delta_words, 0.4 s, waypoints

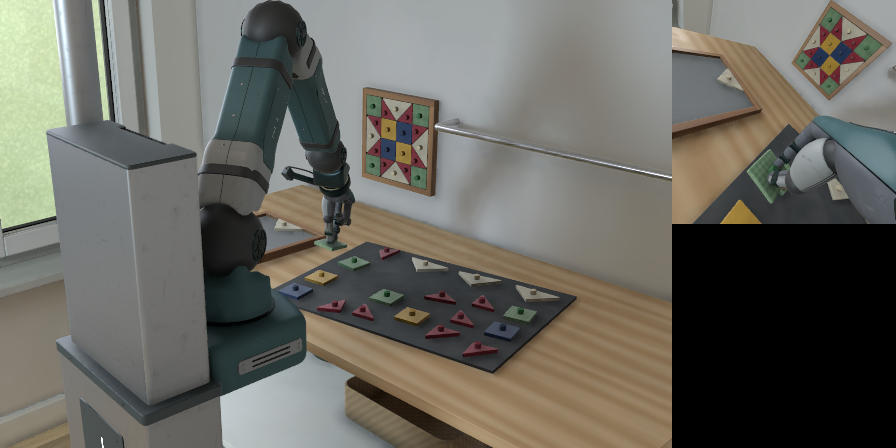R -5 628 1666, -12 99 0, 46 5 89, 2, tips 15 33 125, 16 55 127, 7 44 69. Base. Camera 710, 0 34 94, 100 0 0

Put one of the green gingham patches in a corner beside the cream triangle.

R left 52 down 1 away 127 cw 5 tipleft 8 close 2t501506499i501494498m500500500 B500500500
